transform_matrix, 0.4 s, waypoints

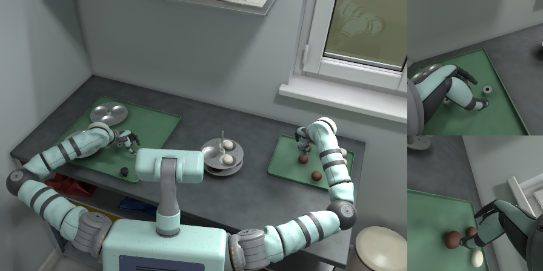R 657 -416 76, 10 -10 -99, 90 43 5, 36, tips 13 6 104, 12 72 105, 6 36 62. L 593 217 54, 0 -47 -88, -100 1 0, 27, tips 13 -12 104, 13 -66 105, 6 -37 62. Base. Camera -476 -177 1155, 73 9 -68, 12 -99 0
right matrix: -0.423 0.900 0.100 0.657 0.896 0.432 -0.101 -0.416 -0.134 0.047 -0.990 0.076; gripper: 0.036; thumb: 0.013 0.006 0.104; index: 0.012 0.072 0.105; middle: 0.006 0.036 0.062
left matrix: -0.006 -1.000 -0.002 0.593 -0.881 0.006 -0.474 0.217 0.474 0.000 -0.881 0.054; gripper: 0.027; thumb: 0.013 -0.012 0.104; index: 0.013 -0.066 0.105; middle: 0.006 -0.037 0.062
base: 0.000 0.000 0.000

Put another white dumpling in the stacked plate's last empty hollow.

right matrix: -0.579 0.796 0.178 0.692 0.759 0.606 -0.239 -0.512 -0.298 -0.004 -0.955 0.059; thumb: 0.013 0.007 0.104; index: 0.012 0.073 0.105
left matrix: -0.006 -1.000 -0.003 0.593 -0.881 0.006 -0.474 0.217 0.474 0.000 -0.881 0.054; index: 0.013 -0.067 0.105
